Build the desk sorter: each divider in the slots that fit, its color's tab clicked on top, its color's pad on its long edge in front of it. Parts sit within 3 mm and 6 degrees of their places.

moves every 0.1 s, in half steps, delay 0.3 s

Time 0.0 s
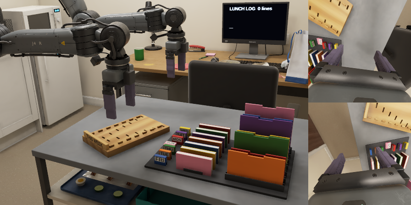C521 R472594476500600500546500589094e382541488 L518594568500600500546500589094e431545592

hold
E491501
E469502
E438504
E405506
E379508
E362509
E358509
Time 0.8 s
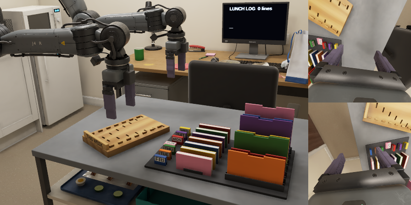C521 R472594476500600500546500589094e382541488 L518594568500600500546500589094e431545592

E366508
E386507
E416505
E450503
hold
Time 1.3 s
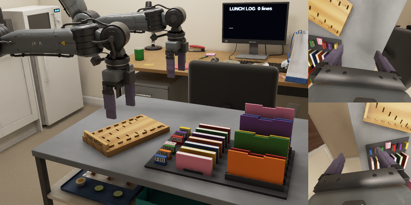C521 R472594476500600500546500589094e382541488 L518594568500600500546500589094e431545592

hold
hold
hold
hold
hold
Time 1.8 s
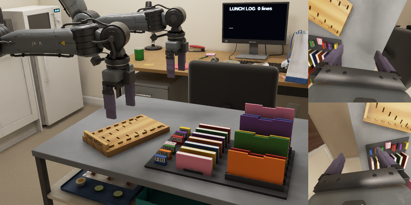C521 R472594476500600500546500589094e382541488 L518594568500600500546500589094e431545592

R491498495500506500460
R478496489500514500460
R460496482500522500460
R450494476500530500500
R442494472500534500500
R441494471500536500460
R441494471500536503460
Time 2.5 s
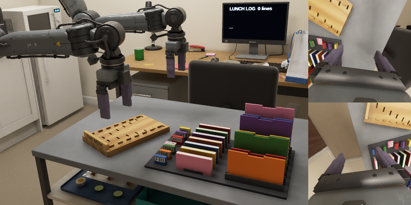C521 R467593474500600500554500584094e377544488 L518594568500600500546500589094e431545592

R444496470500536503467
R444496470500536500500
R440496472500534500500
R440498472500534500500
R442498472500536500500
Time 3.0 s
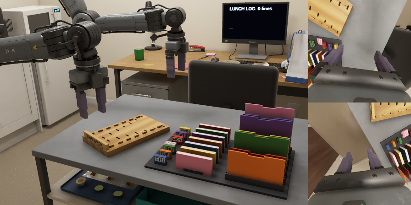C521 R451591466500600500579500561040e364550485 L518594568500600500546500589094e431545592

R445498472499534502500
R451500477499530502500
R463500482500522500500
R478500489502514501500
R490500494
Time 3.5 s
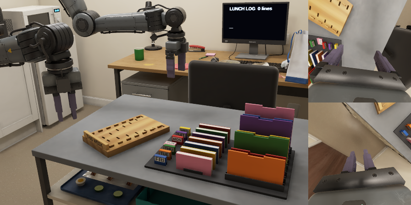C521 R435591458500600500595500532025e350553483 L518594568500600500546500589094e431545592

hold
hold
hold
B501499502
B505496509
